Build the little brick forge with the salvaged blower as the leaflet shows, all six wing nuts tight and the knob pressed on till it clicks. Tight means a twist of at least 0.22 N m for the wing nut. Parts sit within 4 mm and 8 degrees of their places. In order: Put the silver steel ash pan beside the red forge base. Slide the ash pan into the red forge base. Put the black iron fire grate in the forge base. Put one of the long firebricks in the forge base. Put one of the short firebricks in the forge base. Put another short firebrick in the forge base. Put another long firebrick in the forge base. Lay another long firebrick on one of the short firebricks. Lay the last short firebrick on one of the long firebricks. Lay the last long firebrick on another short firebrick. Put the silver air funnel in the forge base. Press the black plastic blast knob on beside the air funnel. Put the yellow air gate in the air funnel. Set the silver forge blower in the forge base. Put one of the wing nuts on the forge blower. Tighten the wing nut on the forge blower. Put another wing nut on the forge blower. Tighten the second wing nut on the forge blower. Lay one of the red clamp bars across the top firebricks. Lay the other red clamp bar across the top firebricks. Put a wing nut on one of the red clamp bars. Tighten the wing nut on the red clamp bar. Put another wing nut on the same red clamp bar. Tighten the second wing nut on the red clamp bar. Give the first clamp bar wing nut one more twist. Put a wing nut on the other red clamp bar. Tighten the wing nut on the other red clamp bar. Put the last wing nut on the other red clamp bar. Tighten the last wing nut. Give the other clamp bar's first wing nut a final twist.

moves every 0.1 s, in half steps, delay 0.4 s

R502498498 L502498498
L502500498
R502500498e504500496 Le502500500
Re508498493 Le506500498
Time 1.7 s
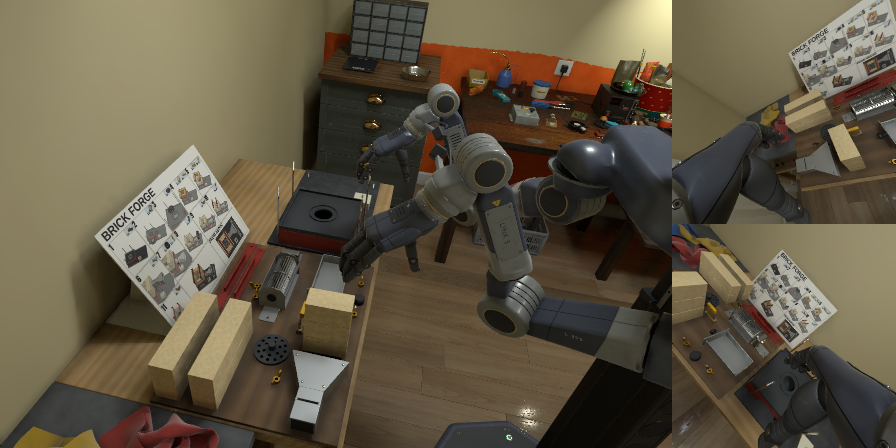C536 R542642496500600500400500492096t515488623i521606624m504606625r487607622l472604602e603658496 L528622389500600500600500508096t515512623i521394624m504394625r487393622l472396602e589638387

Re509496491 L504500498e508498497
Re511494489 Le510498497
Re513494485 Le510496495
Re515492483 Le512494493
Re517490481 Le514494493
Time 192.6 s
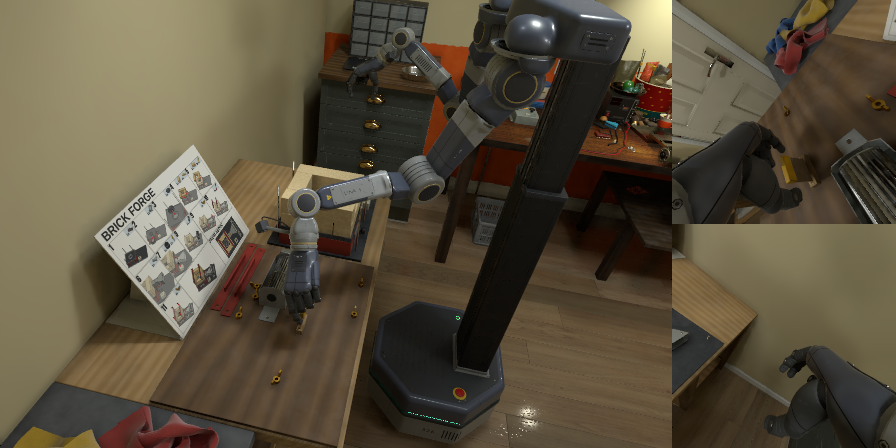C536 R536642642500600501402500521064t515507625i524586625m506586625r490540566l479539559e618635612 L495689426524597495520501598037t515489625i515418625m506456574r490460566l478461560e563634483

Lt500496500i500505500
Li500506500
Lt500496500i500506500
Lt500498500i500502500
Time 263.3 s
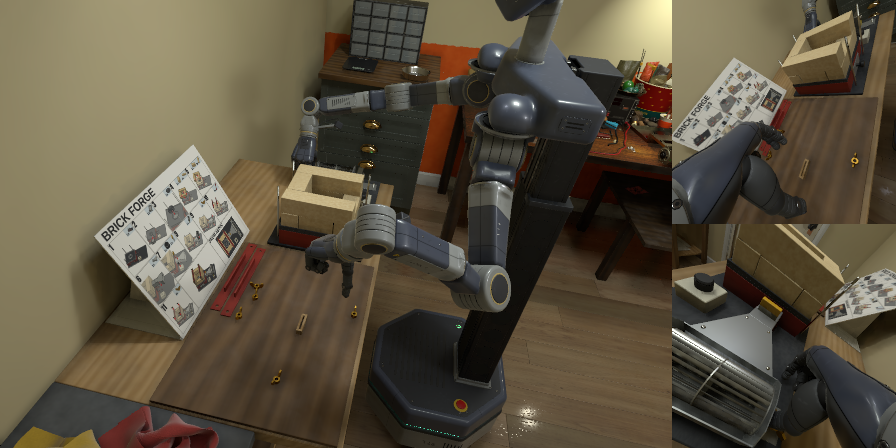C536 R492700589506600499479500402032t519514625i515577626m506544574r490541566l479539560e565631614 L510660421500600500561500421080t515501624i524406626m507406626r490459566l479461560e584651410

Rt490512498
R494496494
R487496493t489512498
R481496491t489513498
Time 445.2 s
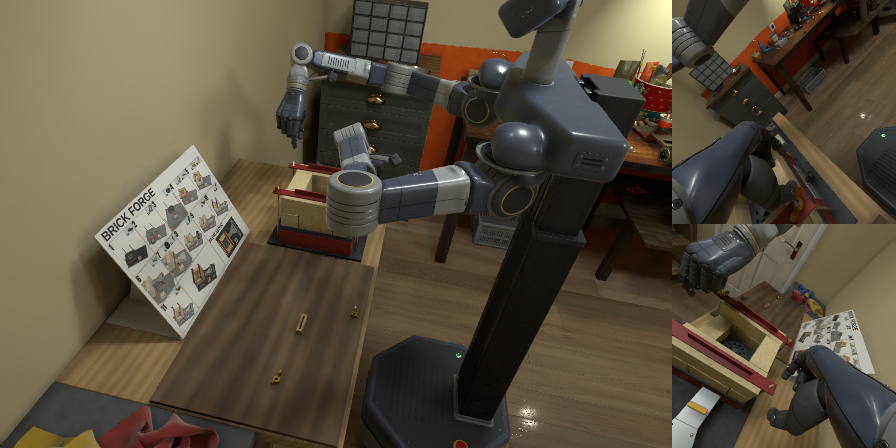C536 R483647553506600499479500402029t515517624i515577626m506544574r490541566l479539560e558607587 L536660507505600504455506411023t513478623i515423625m506457574r490460566l479461559e516602406

L497502482t503507501
L495502482t502508501
L493502484t501508500
L489500489t499508500
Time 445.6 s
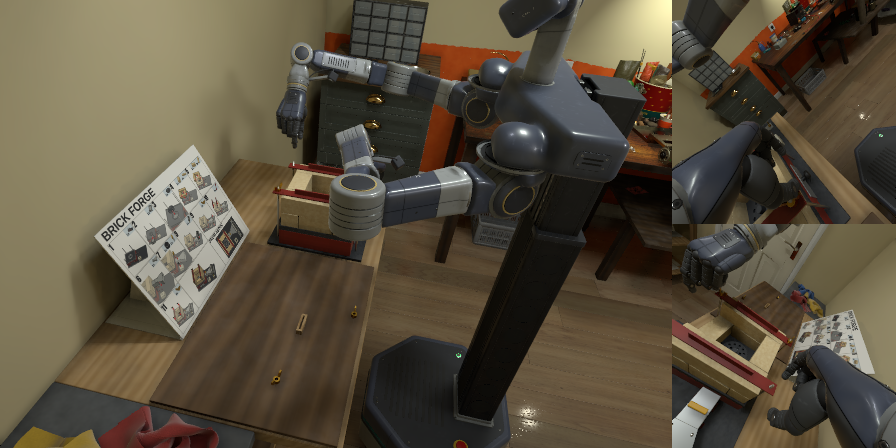C536 R483647553506600499479500402029t515517624i515577626m506544574r490541566l479539560e558607587 L537660504505600504455506411023t517478624i515423625m506457574r490460566l479461559e517603403

L487500491t497508500
L488500495t496506500
L488500499t495504500e498498506
L488500503t495502500
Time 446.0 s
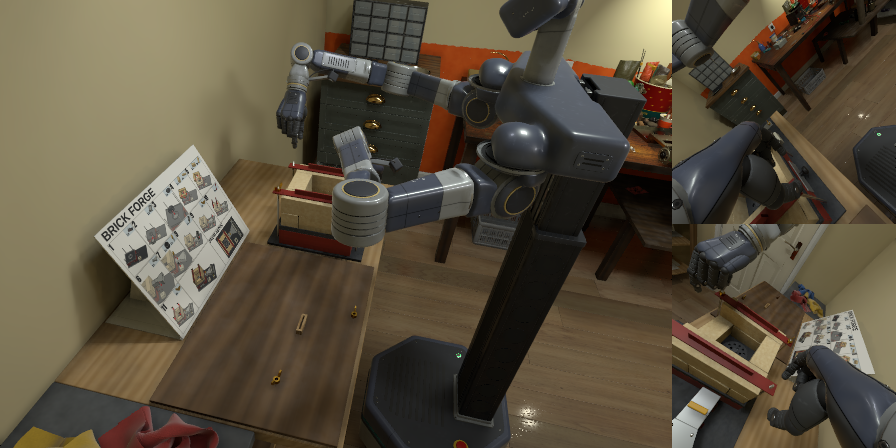C536 R483647553506600499479500402029t515517624i515577626m506544574r490541566l479539560e558607587 L535660501505600504455506411026t520481624i515423625m506457574r490460566l479461559e518604401

L488500507t495501500
L491500509t495500500
L493500511t495499500
L495498512t495498500
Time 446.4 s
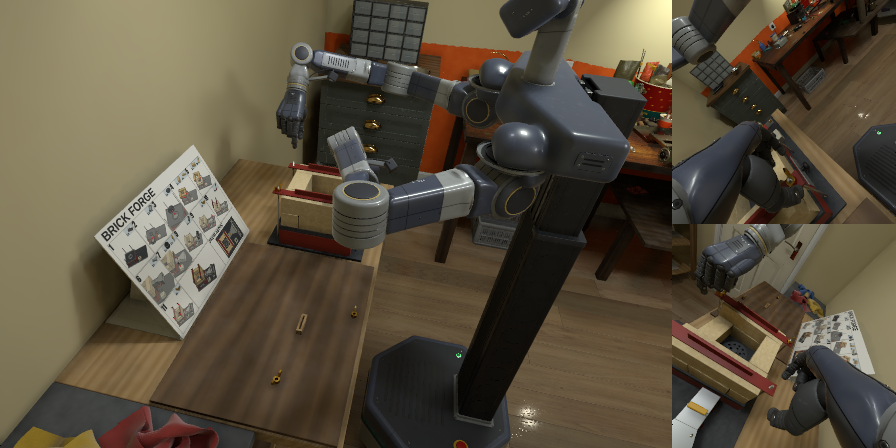C536 R483647553506600499479500402029t515517624i515577626m506544574r490541566l479539560e557607587 L533660501506600504455506411032t518487625i515423625m506457574r490460566l479461559e518604400

L499498514t495497499
L503500516t495496499
L505498516t496495499
L507498514t497494499
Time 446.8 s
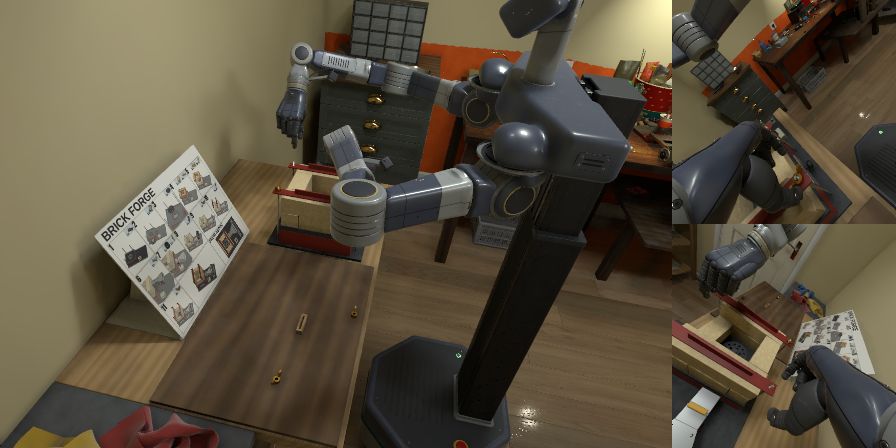C536 R483647553506600499479500402029t515517624i515577626m506544574r490541566l479539560e557607587 L530660503506600504455506411033t516488625i515423625m506457574r490460566l479461559e517604402

L511498513t498493500
L513498509t499492500
Lt500491500
hold
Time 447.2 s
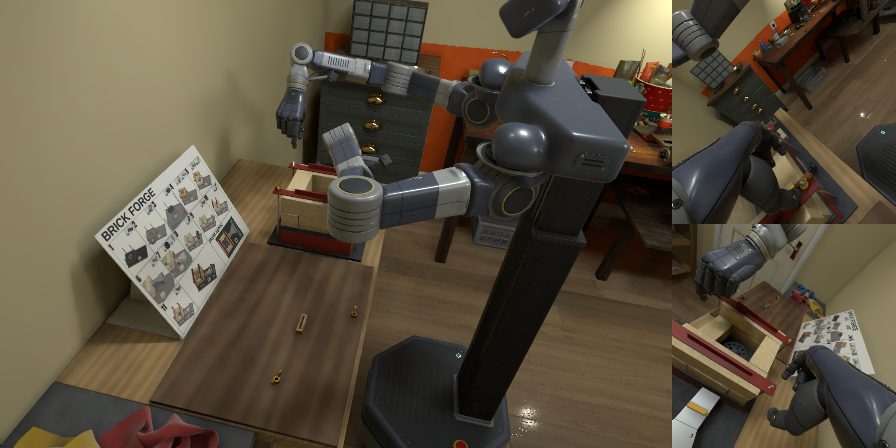C536 R483647553506600499479500402029t515517624i515577626m506544574r490541566l479539560e557607587 L530660506505600503455506411033t513488624i515423625m506457574r490460566l479461559e516604405

Lt502490499
hold
Lt503490499
Lt503490499
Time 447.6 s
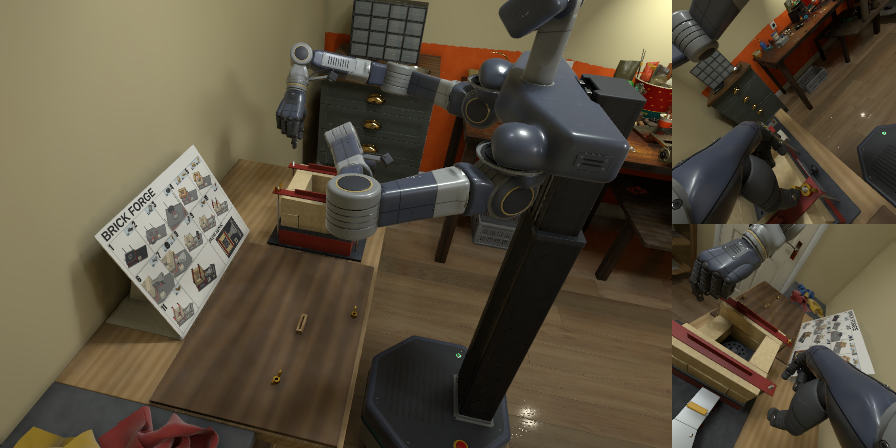C536 R483647553506600499479500402029t515517624i515577626m506544574r490541566l479539560e558607587 L531660507505600504455506411032t512487624i515423625m506457574r490460566l479461559e516604406

Lt504490499
hold
hold
Lt504491499
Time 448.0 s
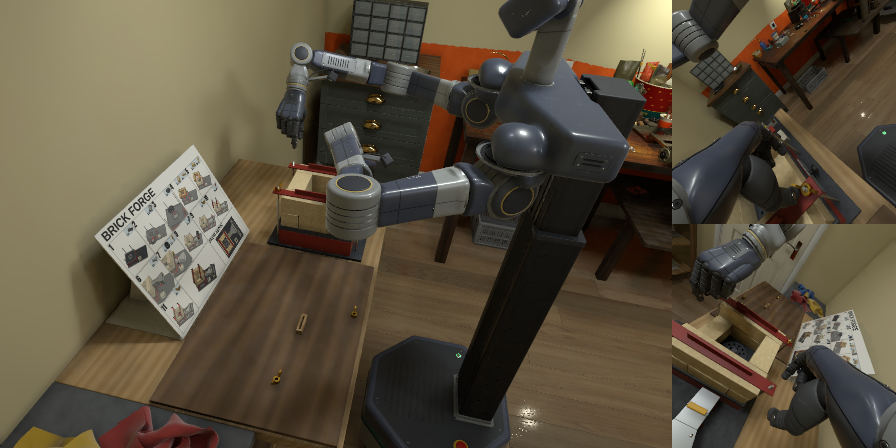C536 R483647553506600499479500402029t515517624i515577626m506544574r490541566l479539560e558607587 L531660507505600504455506411030t512485624i515423625m506457574r490460566l479461559e516604406

hold
L512498503
L518498505t504491499
L522498505
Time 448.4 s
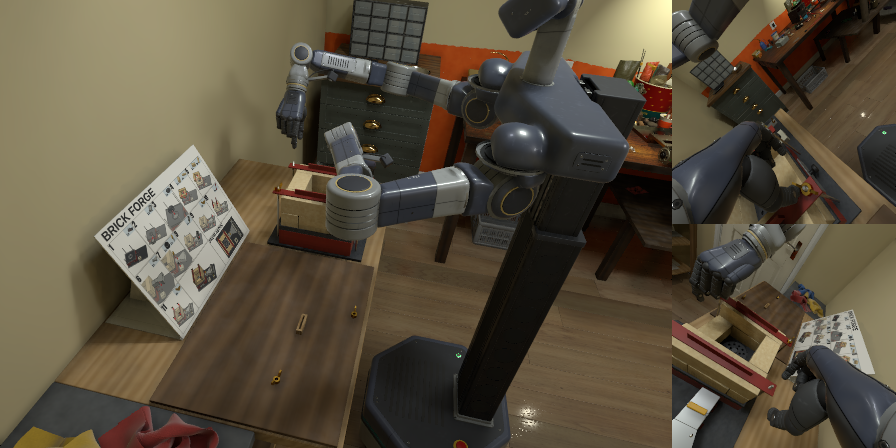C536 R483647553506600499479500402029t515517624i515577626m506544574r490541566l479539560e558607587 L531660507505600504455506411029t514484624i515423625m506457574r490460566l479461559e516604406

L522498503e498492504
L524498500t506490499
L526498498
hold
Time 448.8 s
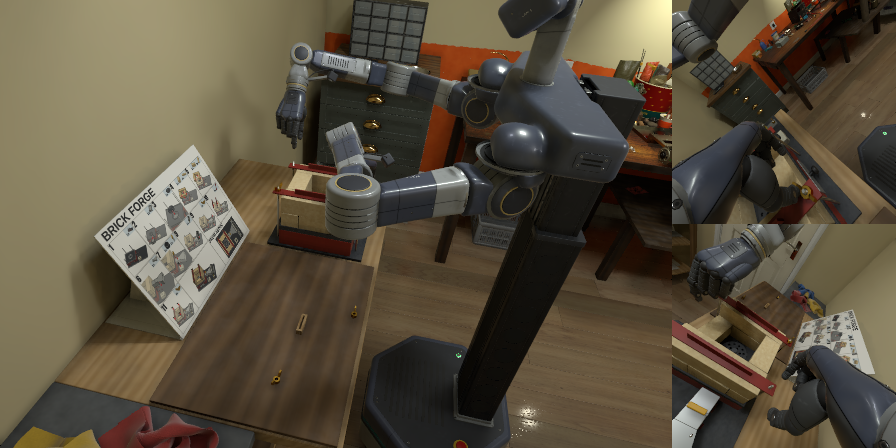C536 R483647553506600499479500402029t515517624i515577626m506544574r490541566l479539560e558607587 L532660507505600504455506411029t513484624i515423625m506457574r490460566l479461559e516604407

L518498499t510490500
Lt512489500
hold
Lt514489499
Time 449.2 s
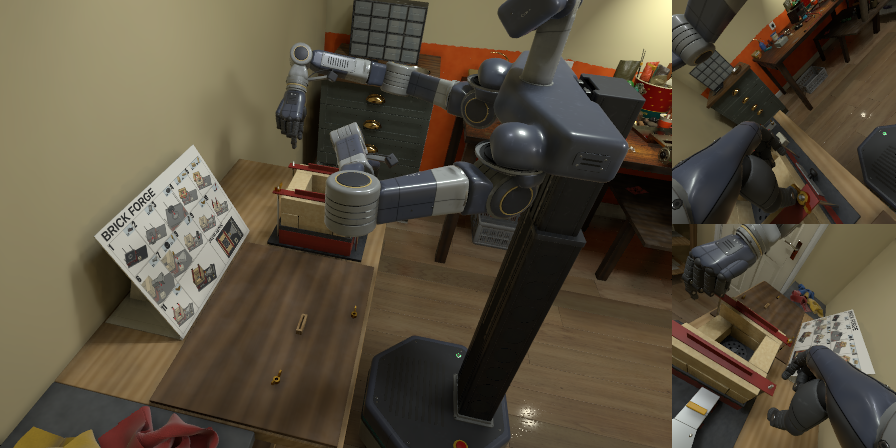C536 R483647553506600499479500402029t515517624i515577626m506544574r490541566l479539560e558607587 L534660507504600504455506411029t510484624i515423625m506457574r490460566l479461559e516603407

L520498499
L524498496t515488499
L528498494t516488498
L530498492t518488498
Lt519488498
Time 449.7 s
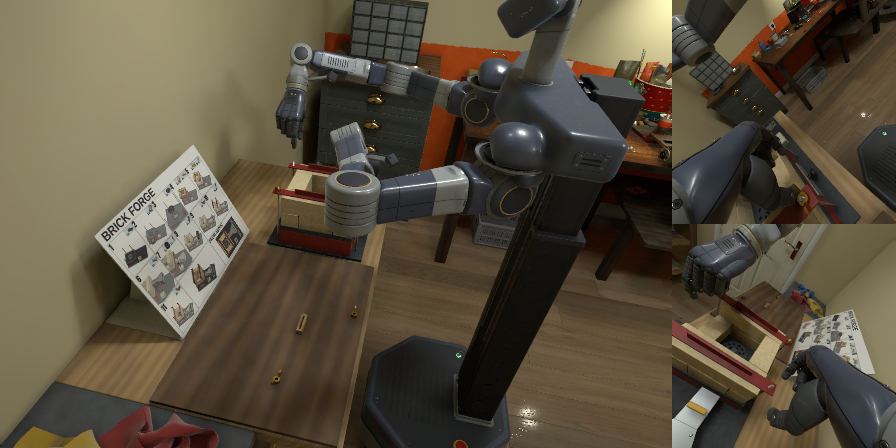C536 R483647553506600499479500402029t515517624i515577626m506544574r490541566l479539560e558607587 L534660507504600504455506411029t510484624i515423625m506457574r490460566l479461559e516603407

Lt522488498
L526498494t523488498
Lt524487498
L526498494498498496500t525487498
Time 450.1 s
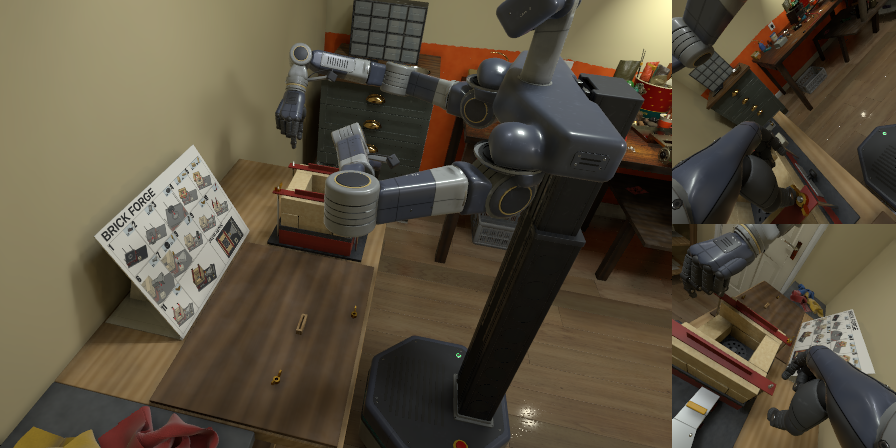C536 R482647553506600499479500402029t515517624i515577626m506544574r490541566l479539560e558607587 L535660507504600504454506411029t508484624i515423625m506457574r490460566l479461559e516603406

L524498494t527487498
L516498497
L508498499t527487497
L506492500t525487497
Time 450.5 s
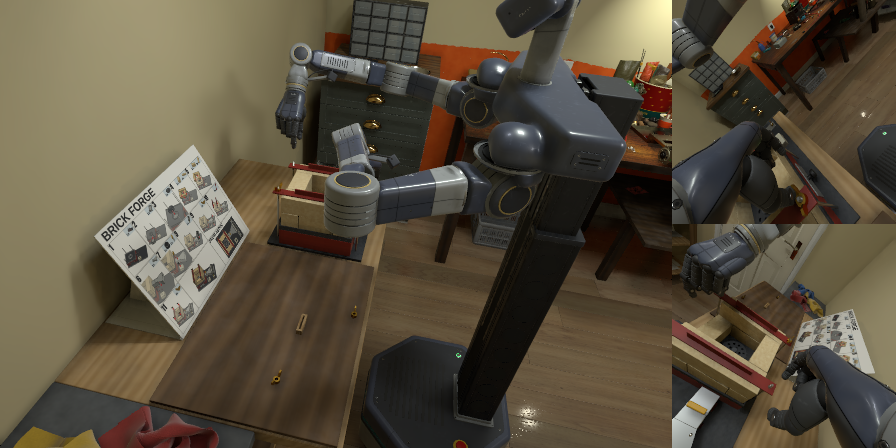C536 R483647553506600499479500402029t515517624i515577626m506544574r490541566l479539560e558607587 L535660507504600505454506411029t508484624i515423625m506457574r490460566l479461559e516603406

L506482500t523488497
Re491500493 L508466497e500482502
L512456495t513495497e500476502
L512468495t504502500e500486502
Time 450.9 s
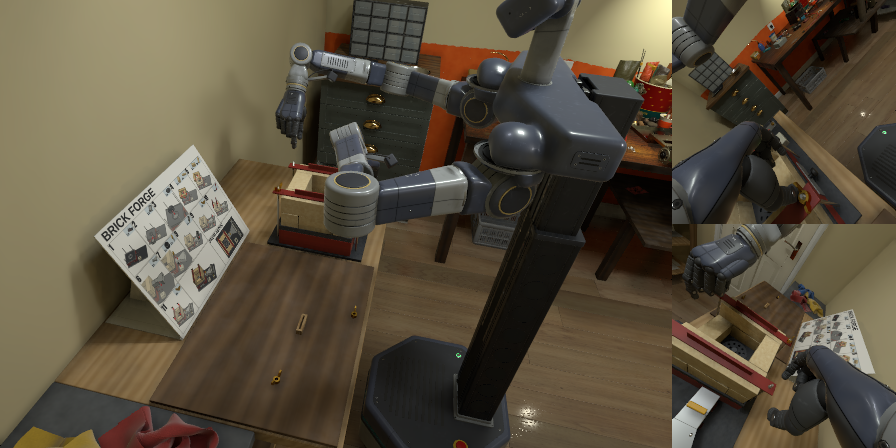C536 R483647553506600499479500402029t515517624i515577626m506544574r490541566l479539560e558607587 L533660508504600504454505412027t514482624i515423625m506457574r490460566l479461559e516603407

Lt485510502e500494500
Lt482510503
Lt486508501
hold
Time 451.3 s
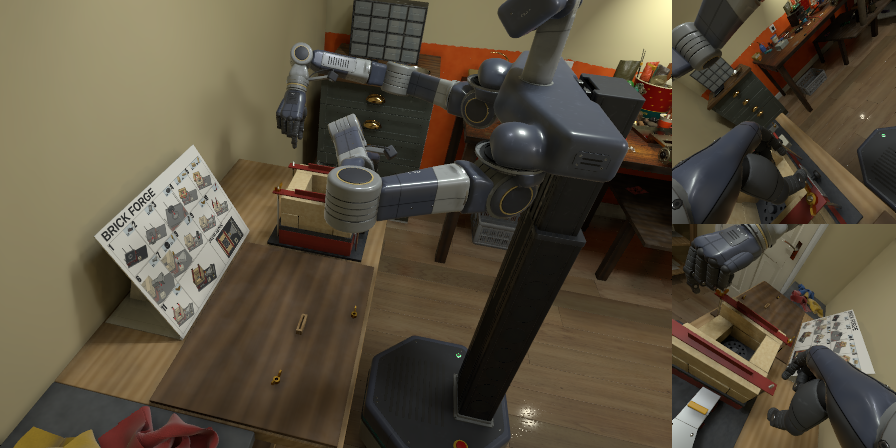C536 R483647553506600499479500402029t515517624i515577626m506544574r490541566l479539560e558607587 L533654508505600504454506411017t535472622i515423625m506457574r490460566l479461559e516600407

Lt497502500
hold
L504498498
hold
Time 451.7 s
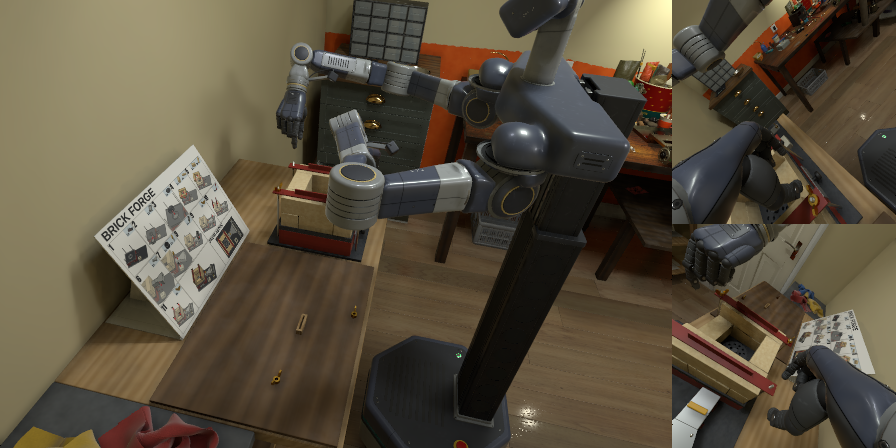C536 R483647553506600499479500402029t515517624i515577626m506544574r490541566l479539560e558607587 L533653508506600504455506411027t518481624i515423625m506457574r490460566l479461559e516599407

hold
R502478498 L466500506500492500500
R504456498 L429500515498482502500e497500510
R502440498 L409502518498478502500e495496518
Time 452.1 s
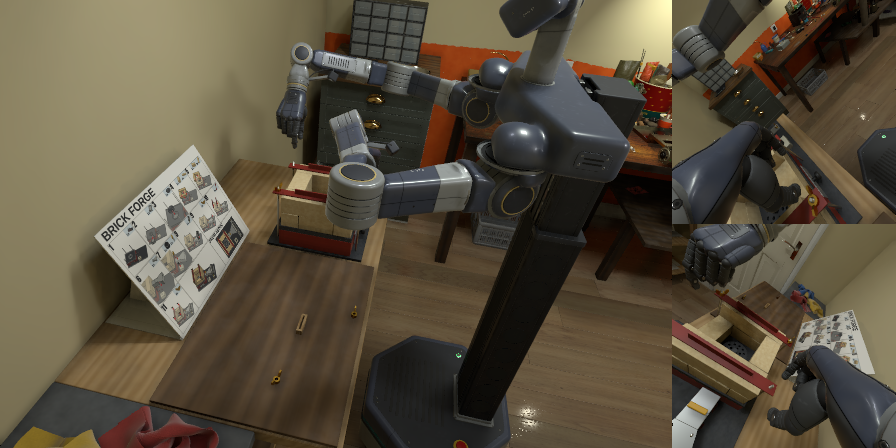C536 R483647553506600499479500402029t515517624i515577626m506544574r490541566l479539560e558607587 L534653508505600503455506411029t515484624i515423625m506457574r490460566l479461559e516599407

R502436498 L399502521498476502500e494498524
R504442498 L395500523498474502500e492502531
R504454498 L397500523498474504500e491502539
R504476498 L399502523496474504500e493502539
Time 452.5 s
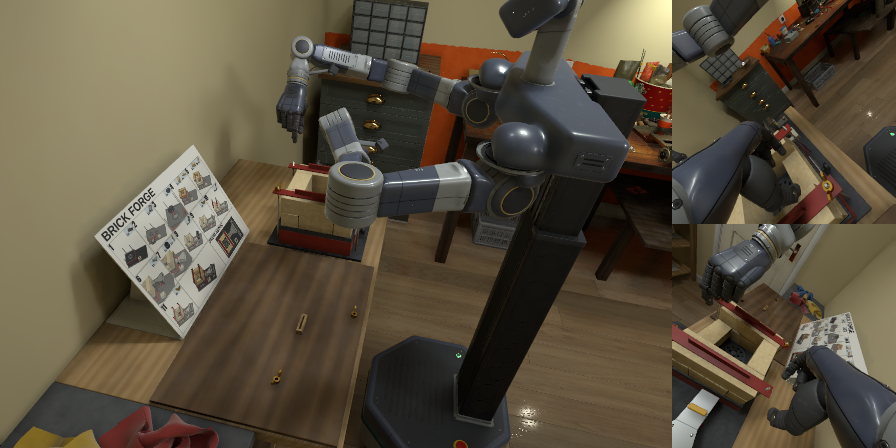C536 R483641553506600499479500402029t515517624i515577626m506544574r490541566l479539560e557605586 L523653510505600503463505407029t515484624i515423625m506457574r490460566l479461559e515599408

R502492498 L397502523496474504500e493502547
L397502523498476504500e493504553
L401500521498476504500e496506554
L417498518498480504500e499504550
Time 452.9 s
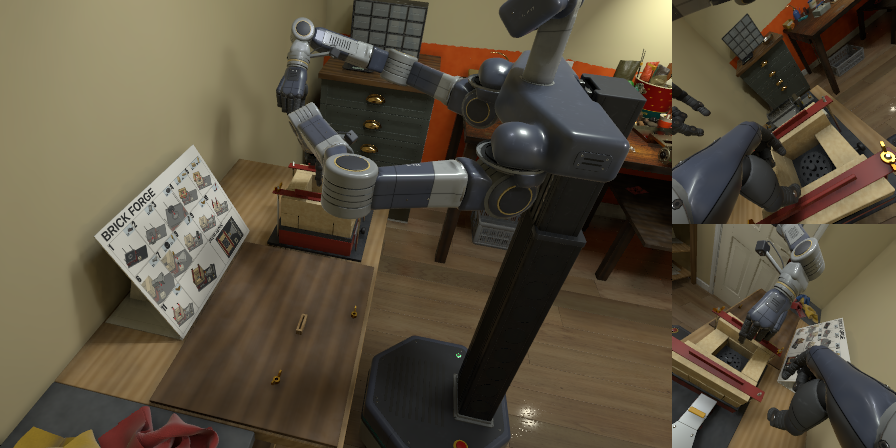C536 R483630553505600499479500402029t515517624i515577626m506544574r490541566l479539560e556598585 L500654515503600502481502402029t515484624i515423625m506457574r490460566l479461559e514599414

L439500512500484504500e497506546
L468500506
R504498498 L492500501500498502500
L502498498
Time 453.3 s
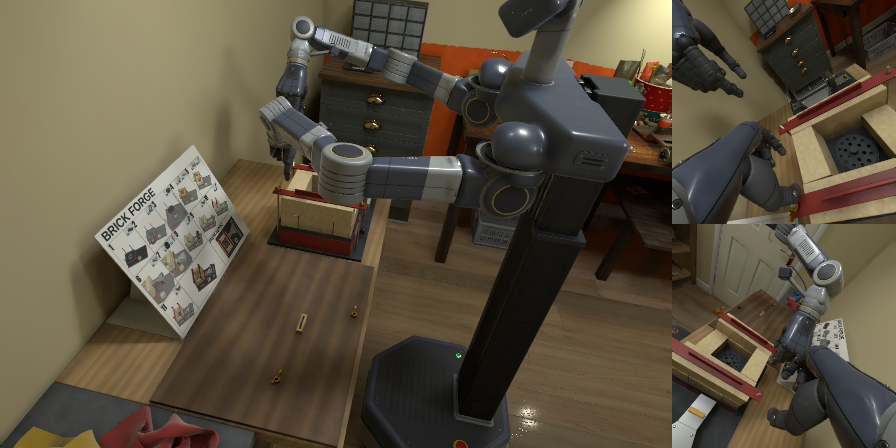C536 R483630553506600499479500402029t515517624i515577626m506544574r490541566l479539560e556597585 L477654520501600500500500400029t515484624i515423625m506457574r490460566l479461559e512600425

hold
hold
hold
L502508498
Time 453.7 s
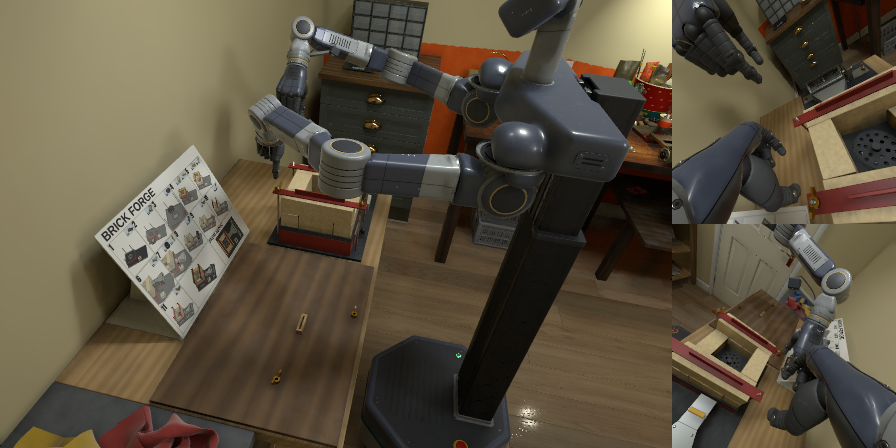C536 R483630553506600499479500402029t515517624i515577626m506544574r490541566l479539560e556598585 L471654522500600500505500400029t515484624i515423625m506457574r490460566l479461559e512600431

L502518500
L502522500
L502522498
L504518498
L506510498
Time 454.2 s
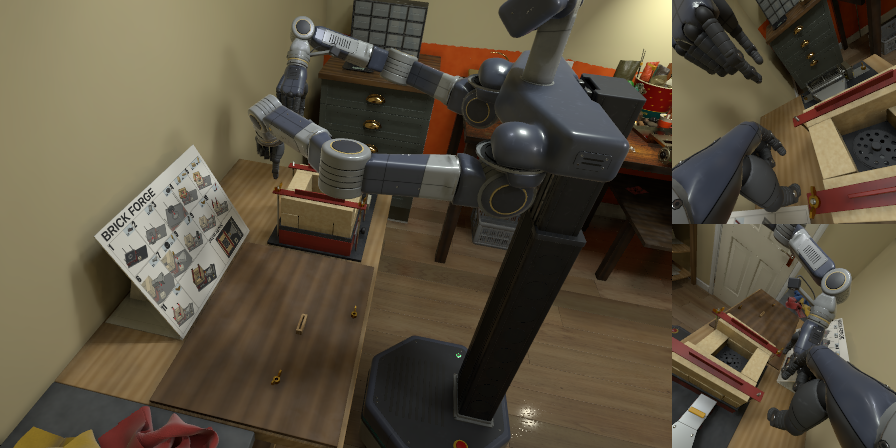C536 R483630553506600499479500402029t515517624i515577626m506544574r490541566l479539560e556598585 L471655521500600500505500400029t515484624i515423625m506457574r490460566l479461559e512601431

L512504499
L516500499
L518498497
L518498495
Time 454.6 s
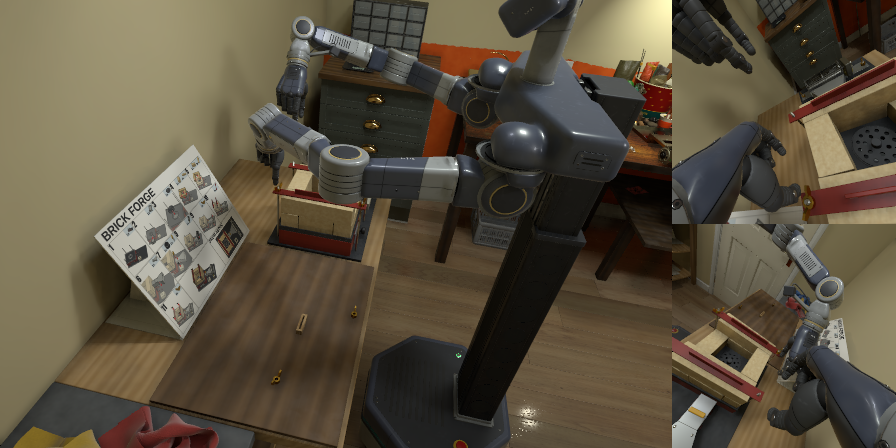C536 R483630553506600499479500402029t515517624i515577626m506544574r490541566l479539560e556598585 L471660522500600500505500400029t515484624i515423625m506457574r490460566l479461559e512604431

L519498491
L519498487t505501500
L517498485t507502501
L515498485t508504501e499494488
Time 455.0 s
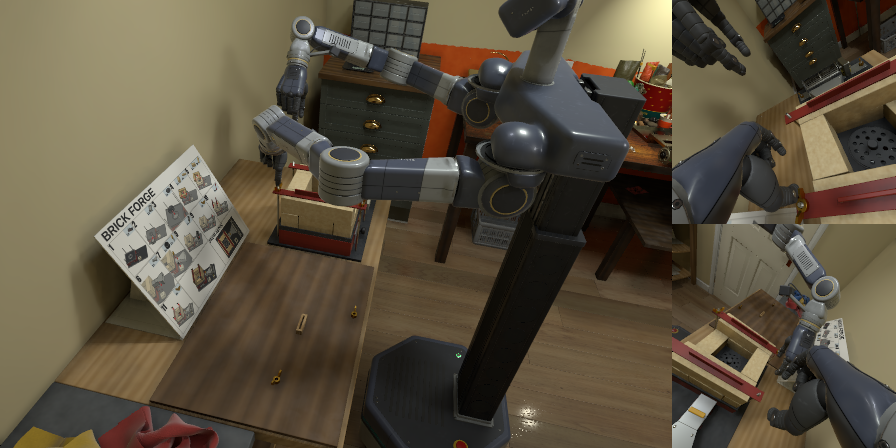C536 R483630553506600499479500402029t515517624i515577626m506544574r490541566l479539560e556598585 L473661522500600500505500400028t513483624i515423625m506457574r490460566l479461559e512604430

Lt509505501
L512500493t510508501
Lt511509501
Lt512510501
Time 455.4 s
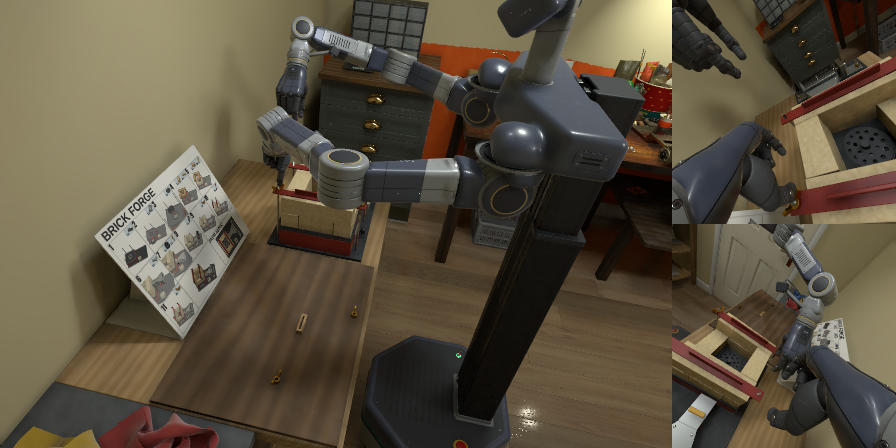C536 R483630553506600499479500402029t515517624i515577626m506544574r490541566l479539560e556598585 L475661520499600500504500400024t510479623i515423625m506457574r490460566l479461559e512603426

Lt513511501
Lt513512501
Lt513512501
Lt513512501
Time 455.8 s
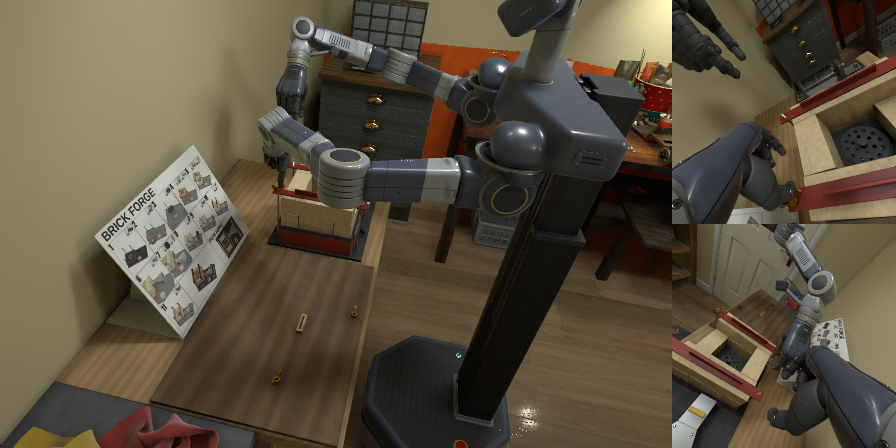C536 R483630553506600498479500402029t515517624i515577626m506544574r490541566l479539560e556597585 L475660519499600500504500400023t511478623i515423625m506457574r490460566l479461559e512602425

Lt508512501
L499502492500498500500t502509500
L500498500t493497500
L502496506t490493500
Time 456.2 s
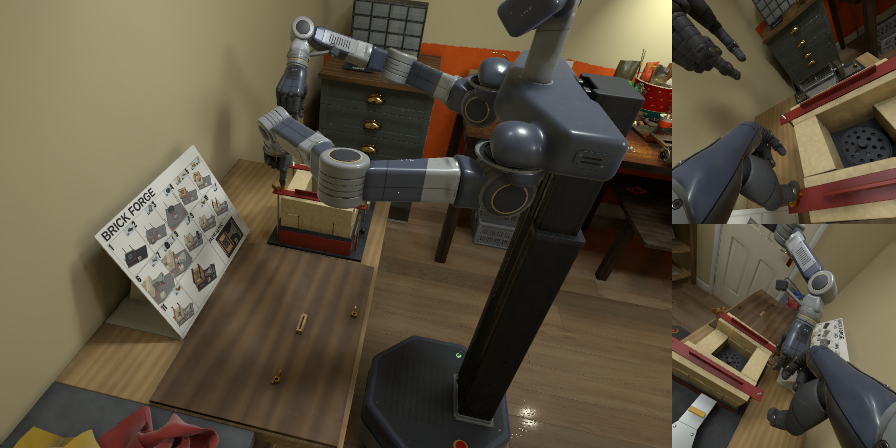C536 R483630553506600498479500402029t515517624i515577626m506544574r490541566l479539560e556597585 L476660520500600500504500400025t518480624i515423625m506457574r490460566l479461559e512602425

L499496514t493492500
L487498523t491491499
L483502517t490493499
Lt495497499
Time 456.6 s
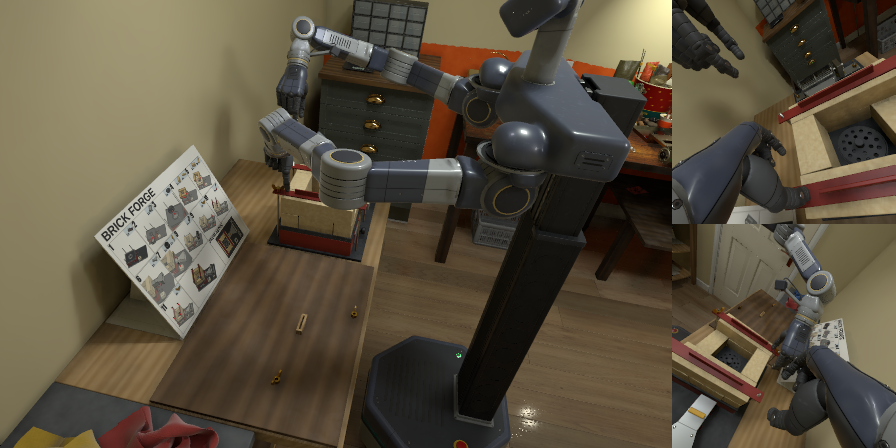C536 R483629553506600499479500402029t515517624i515577626m506544574r490541566l479539560e556597585 L476661518500600500505500400037t524492625i515423625m506457574r490460566l479461559e512602425

L500498500t500501500
hold
hold
hold
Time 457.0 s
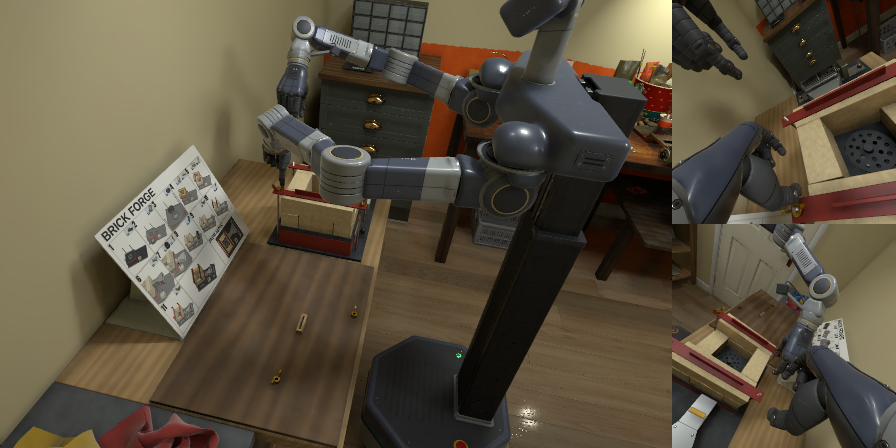C536 R483629553506600499479500402029t515517624i515577626m506544574r490541566l479539560e556597585 L474661522500600499505499400027t514482624i515423625m506457574r490460566l479461559e512603430

Lt501500500
L500498498
hold
hold
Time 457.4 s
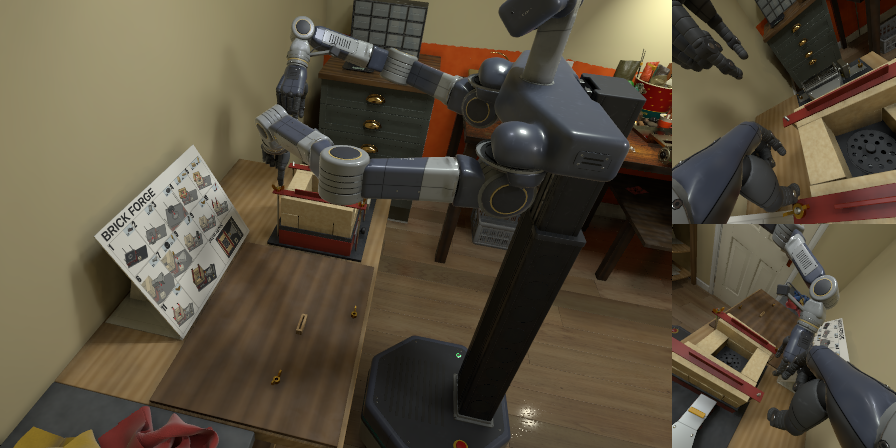C536 R483629553506600499479500402029t515517624i515577626m506544574r490541566l479539560e556597585 L474661523500600500505500400028t514483624i515423625m506457574r490460566l479461559e512603430

L506498494
L507498489
L509498491
L512498493
